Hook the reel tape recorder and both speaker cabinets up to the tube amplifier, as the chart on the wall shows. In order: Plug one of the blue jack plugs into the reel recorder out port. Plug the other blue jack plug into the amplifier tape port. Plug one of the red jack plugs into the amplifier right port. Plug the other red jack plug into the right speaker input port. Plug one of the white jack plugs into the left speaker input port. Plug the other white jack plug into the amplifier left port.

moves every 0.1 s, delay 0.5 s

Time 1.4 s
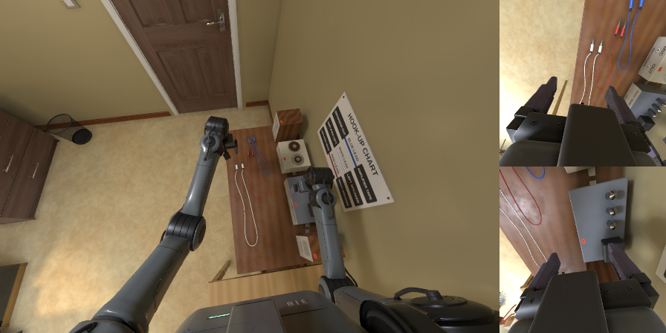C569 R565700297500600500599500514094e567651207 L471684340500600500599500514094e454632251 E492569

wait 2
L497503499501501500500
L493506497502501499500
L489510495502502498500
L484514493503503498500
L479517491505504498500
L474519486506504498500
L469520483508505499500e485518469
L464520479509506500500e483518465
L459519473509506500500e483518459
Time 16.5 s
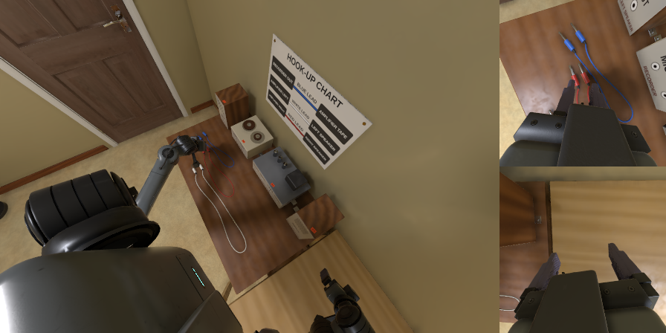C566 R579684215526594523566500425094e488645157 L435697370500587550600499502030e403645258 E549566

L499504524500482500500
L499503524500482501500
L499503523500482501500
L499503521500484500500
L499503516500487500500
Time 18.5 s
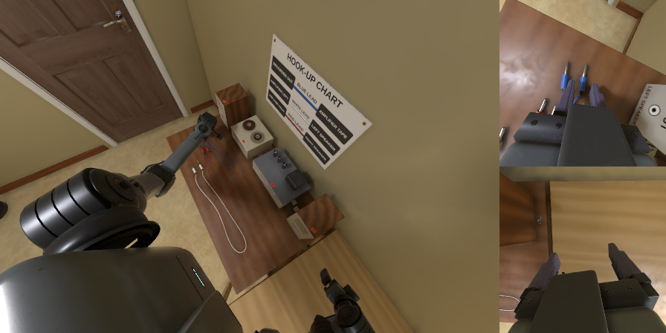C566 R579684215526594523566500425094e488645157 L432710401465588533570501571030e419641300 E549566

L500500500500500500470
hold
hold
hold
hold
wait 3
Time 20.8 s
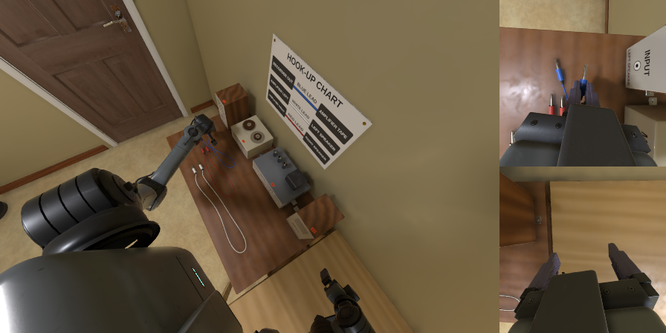C566 R579684215526594523566500425094e488645157 L440700395483588545594500534012e412644288 E549566

L513501490499518500500e498500496
L513500489500518500500
L512500489500519500500
L513501489500518500500
L513500489500518500500
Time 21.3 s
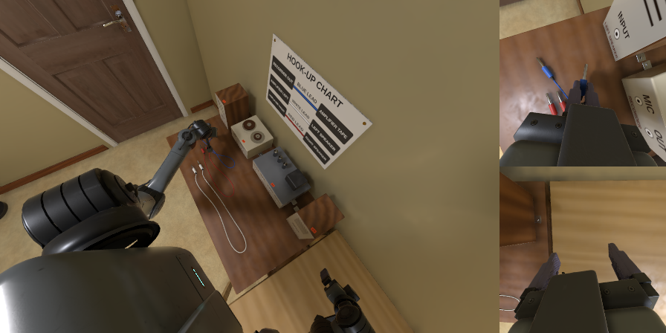C566 R579684215526594523566500425094e488645157 L447700389501587548600500499012e412646281 E549566

L513500489500519500500
L512500489499518500500
L512500488499518500500
L513500488500518499500
L512501488500518499500
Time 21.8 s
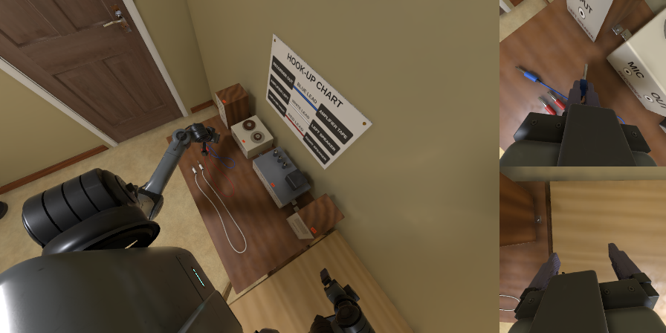C566 R579684215526594523566500425094e488645157 L454700383517588545593500464012e410646279 E549566

L511501488500518500500
L510500490500516500500
L509500492499513500500
L507500494499510500500
L505500496500507500500
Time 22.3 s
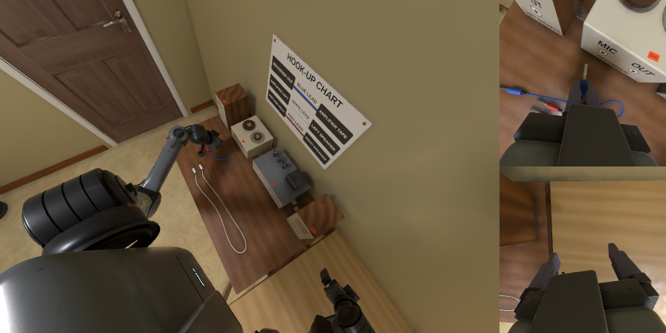C566 R579684215526594523566500425094e488645157 L462700377532588536575500434012e408644281 E549566

L502500497500504500500
hold
hold
hold
L504502496
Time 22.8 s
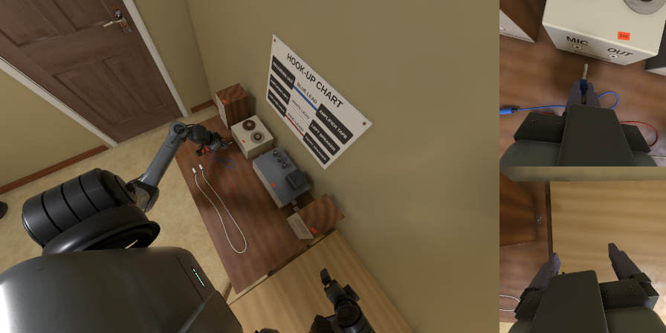C566 R579684215526594523566500425094e488645157 L467700372541588526554500416012e406642286 E549566

L509504492
L513507488
L515508486
L516508486
L516506489
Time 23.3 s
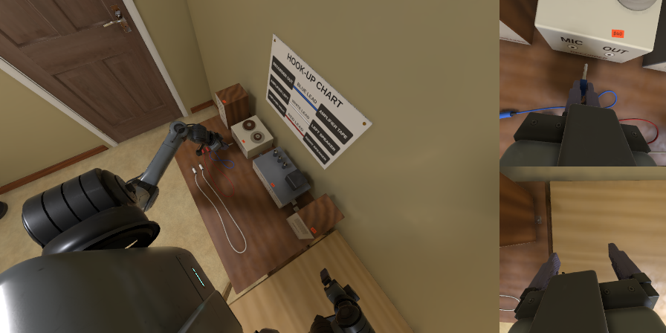C566 R579684215526594523566500425094e488645157 L467700371541588524551500414012e406642287 E549566

L513504495
L509502501
L507501503
L506500503
L506500503
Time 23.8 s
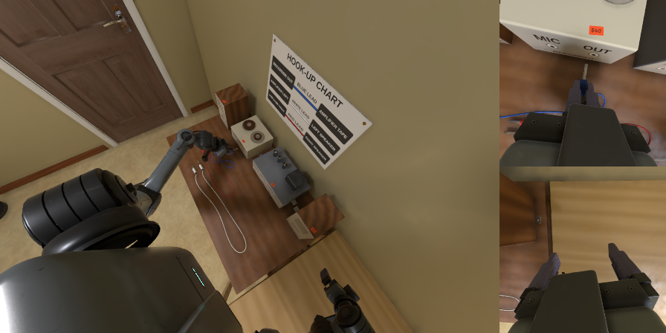C566 R579684215526594523566500425094e488645157 L475704364541588524551500414012e408644282 E549566

L506500504
L507500505
L507500505
L507499504
L508499504501500499500
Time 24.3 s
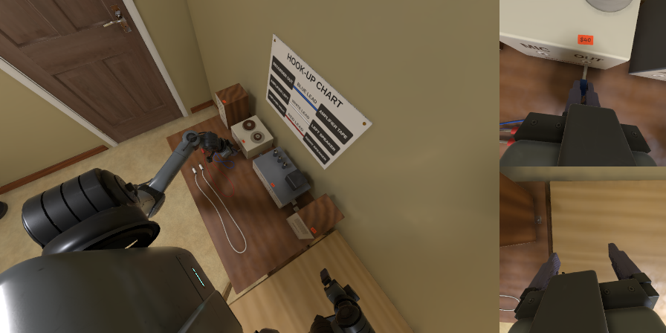C566 R579684215526594523566500425094e488645157 L480705364541588524551500414012e411645282 E549566

L509498505
L508498504
L505498503
L505498503501500498500
hold
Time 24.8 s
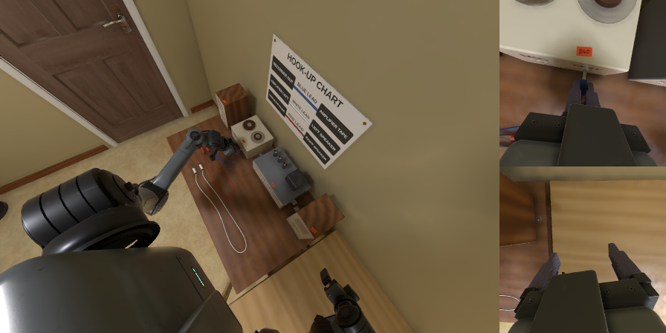C566 R579684215526594523566500425094e489645157 L483705366541588524551500414012e414645285 E549566

hold
L507498504
L509499505
L510498506
L512498507
L514498508
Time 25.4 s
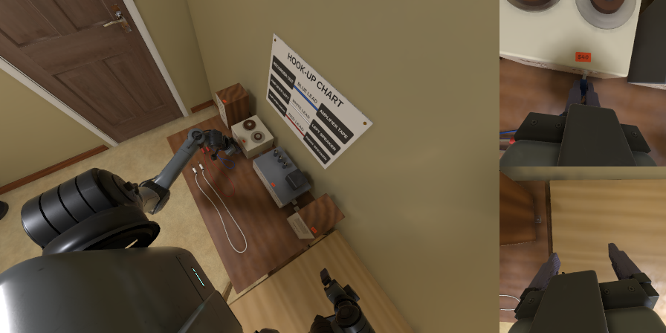C566 R579684215525594523566500425094e489645157 L485705367541588525551500414012e415645286 E549566

L515497509e508502500
L515497508502500497500
L510497506502500497500
L511497506
L510497505
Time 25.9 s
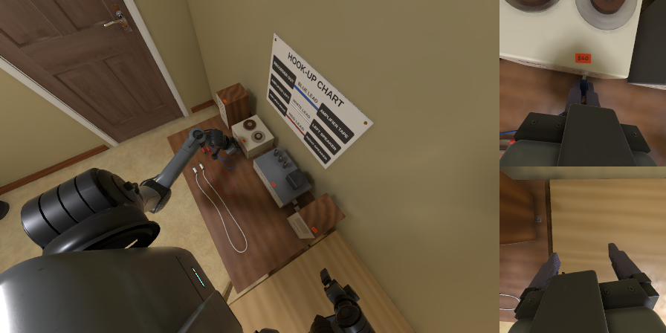C566 R579684215525594523566500425094e489645157 L485705368541588524551500414012e416645287 E549566

L507498503501499498500
L503499501500500499500
L500500499500500500500
L497501498500500500500
L497501497
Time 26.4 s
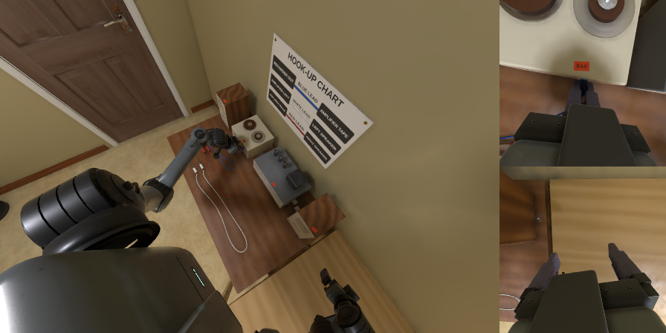C566 R579684215525594523566500425094e489645157 L487705369541588525551500414012e418646287 E549566

hold
L497501497499500501500
hold
hold
L499501499
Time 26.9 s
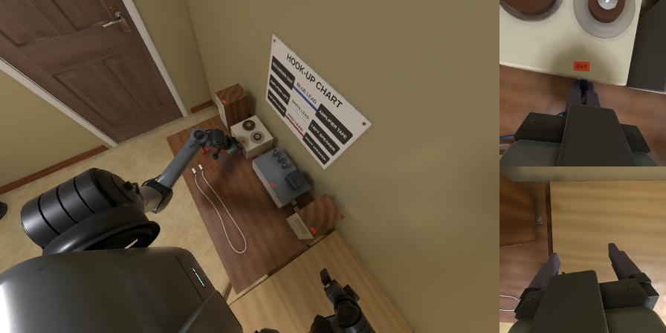C566 R579684215526594523566500425094e488645157 L487705369541588525551500414012e417646286 E549566

L501501500500500500518
hold
L501500500
hold
hold
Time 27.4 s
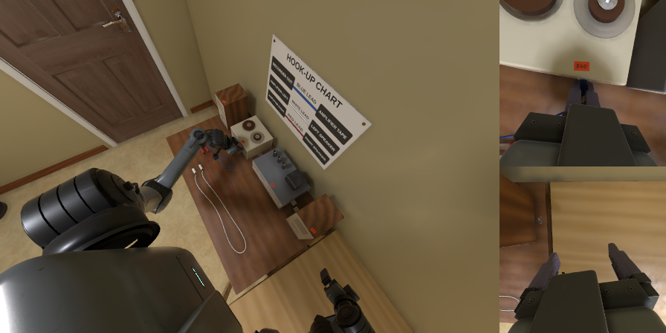C566 R580684215526594523566500425094e488645157 L487705369541588525551500414012e417646286 E549566

hold
L499499500
L497490499
L493481498500499500500
L485478498500493500500
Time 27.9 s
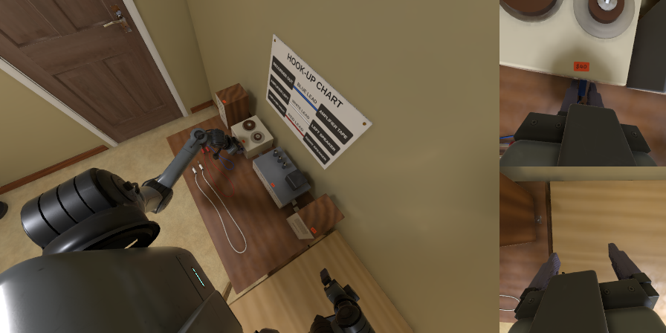C566 R579684215526594523566500425094e488645157 L487705369541588525551500414029e417646287 E549566

L478481499500487500500
L476488502500484500500
L477495507500482500500
L479499510500481500500
L481502510500481500500
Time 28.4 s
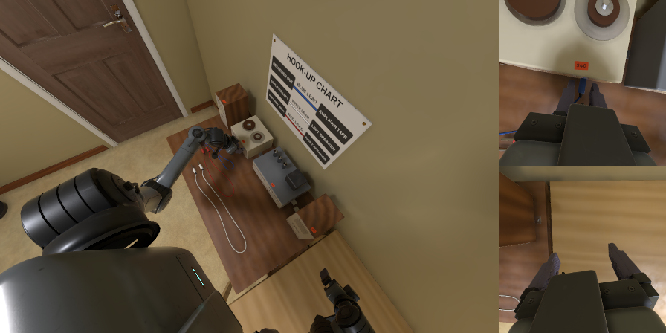C566 R579684215526594523566500425094e488645157 L486701368541588525552500415030e416646286 E549566

L481503510500481500500
L481503511500481500500
L481502511500481500500
L480502511500481500500
L480503510500482500500
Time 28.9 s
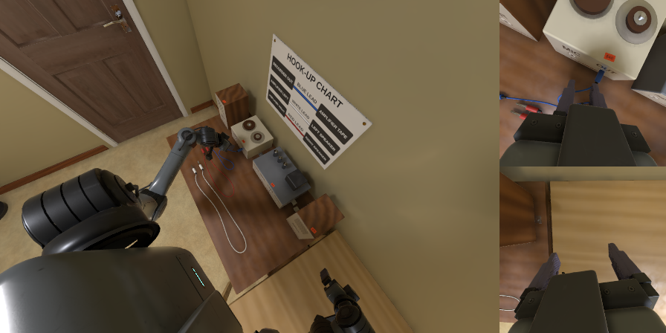C566 R579684215526594523566500425094e488645157 L473695370531588536576500435030e413647278 E549566

L480503510500482501500
L480502510501481501500
L481502510501481500500
L481503509500481500500
L481502510500481500500
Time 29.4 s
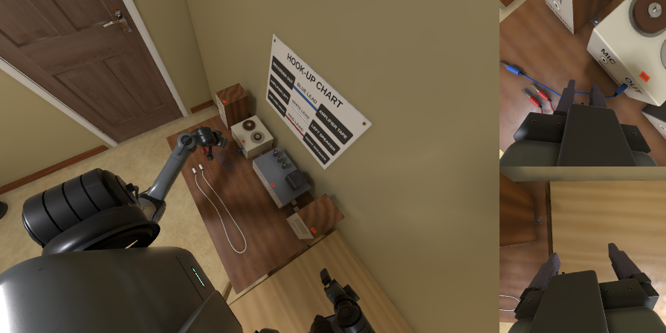C566 R579684215526594523566500425094e488645157 L463697376517588545594499466030e412647275 E549566

L480502510500481500500
L480503509500482500500
L481503509500482501500
L481502509500481501500
L480502509500481500500
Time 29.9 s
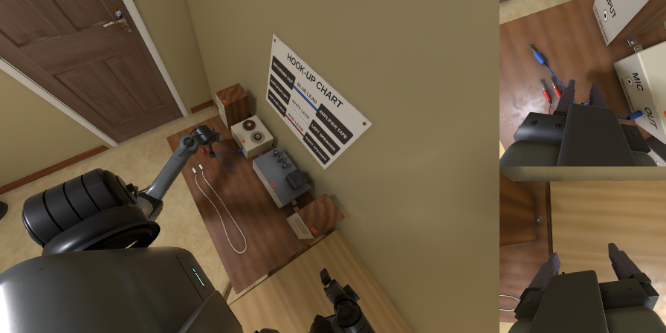C566 R579684215526594523566500425094e488645157 L452698382499588548600500502030e410646276 E549566

L481502508501482500500
L481503508500482500500
L481503508500482500500
L484501507500484500500
L487501505500486501500
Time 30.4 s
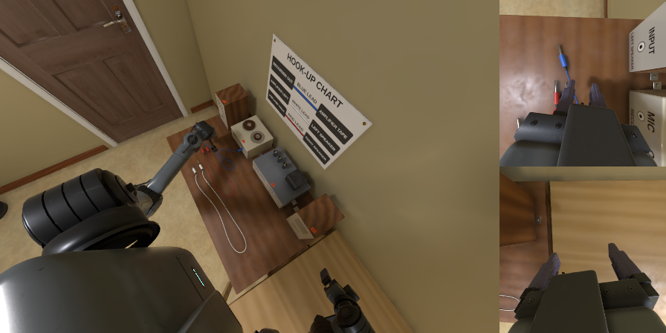C566 R579684215526594523566500425094e488645157 L440700387482588544593500537030e409645282 E549566

L490501504500490501500
L493501503500493500500
L496501502
L499500500500499500500
L500500500
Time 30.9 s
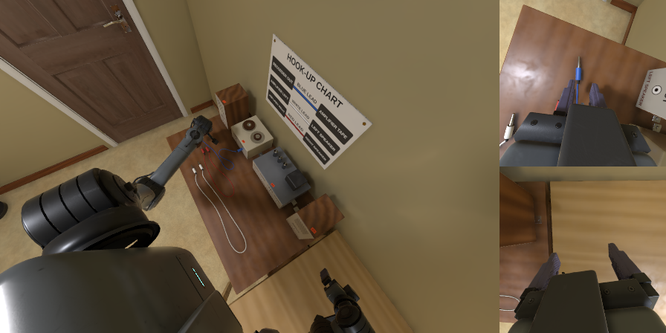C566 R579684215526594523566500425094e488645157 L430701391469588536575500566030e411643289 E549566

L500500500
L500501500
L498508501
L497517503
L496524504
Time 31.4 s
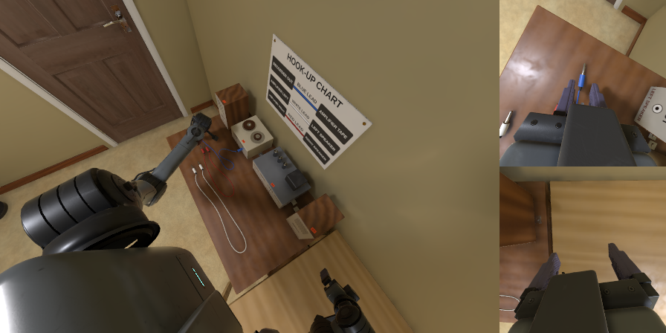C566 R579684215526594523566500425094e488645157 L427702393464588532566500575030e412642292 E549566

L496526504
L497520502
L498512501
L499505501
hold
L500500500
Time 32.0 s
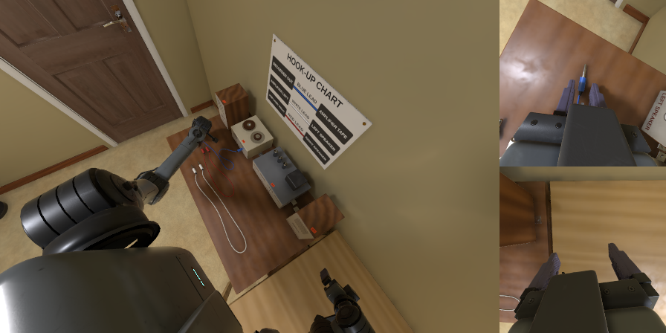C566 R579684215526594523566500425094e488645157 L425710394464588532566500575030e414642293 E549566

L500500500500500500470
hold
hold
hold
hold
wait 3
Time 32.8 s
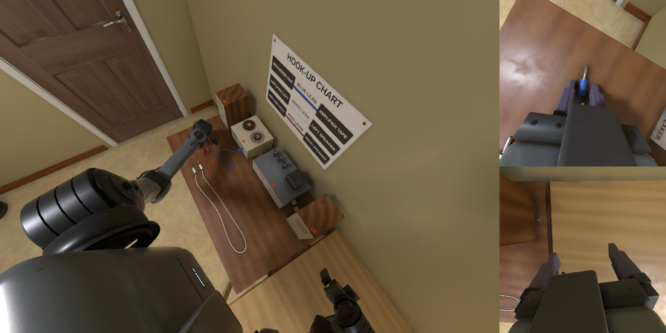C566 R579684215526594523566500425094e488645157 L425715395464588532567500575030e416642295 E549566

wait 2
L500489499
L502478498500502500500
L509474492500507500500
L517475484500513500500
L521480479500517500500
